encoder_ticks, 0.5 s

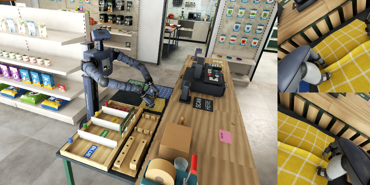R joints 85 28 -106 77 62 -40 64, 671 -86 15, -2 19 -98, 99 12 0, 19, tips 15 24 124, 15 72 125, 7 44 74, -10 40 66, -22 39 60. L joints 62 27 -71 86 36 -68 69, 643 79 15, 2 -18 -98, -99 -12 1, 6, tips 15 -29 125, 16 -56 126, 6 -44 74, -10 -41 66, -22 -39 59. Torso joints 630. Base. Camera 1179 -1388 929, -38 79 -49, 88 46 5
3020,2364,840,2925,2754,1594,2771,19,15,24,124,15,72,125,7,44,74,-10,40,66,-22,39,60,2756,2356,1237,3028,2458,1271,2839,6,15,-29,125,16,-56,126,6,-44,74,-10,-41,66,-22,-39,59,630,0,0,2048

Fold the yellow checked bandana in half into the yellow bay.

3013,2367,838,2931,2740,1596,2783,16,15,28,124,15,74,125,7,44,74,-10,40,66,-21,39,59,2754,2356,1226,3026,2454,1280,2847,1,15,-29,124,17,-48,125,6,-44,74,-10,-41,65,-21,-39,59,633,0,0,2048
